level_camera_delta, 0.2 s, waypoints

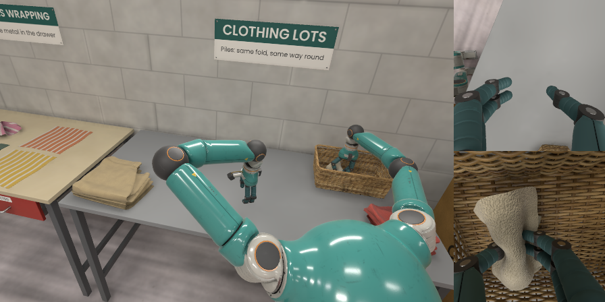R 632 784 1111, 1 100 -1, 97 -1 -23, 16, tips 0 -37 145, 12 -4 144, -12 -4 144. L 98 673 799, -6 97 25, -23 -26 94, 53, tips 0 35 146, 12 -35 147, -12 -34 146. Base. Camera 828, 2 52 85, 100 -4 0

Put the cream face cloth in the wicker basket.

R499503500500499500485t500525493i500484491m500485491 L500500500500500500501t500500500i500500500m500500500 B500500500
